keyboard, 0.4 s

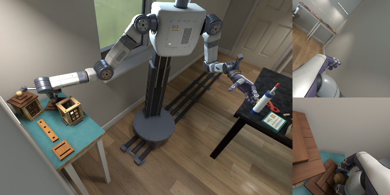R -524 756 714, -1 100 0, -28 0 96, 20, tips 12 29 124, 25 63 125, 5 63 125, -10 43 56, -22 42 51. L 519 496 570, -55 13 -83, -83 1 55, 96, tips 15 12 123, 21 -106 124, 4 -106 125, -13 -107 122, -28 -104 102. Base. Camera 815, 6 70 71, 100 -8 0

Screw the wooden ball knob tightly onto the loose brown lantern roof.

R> z21 thumb 1 -14 1 index 0 14 1 middle 0 13 1 ring 0 -1 4 little 0 -1 3
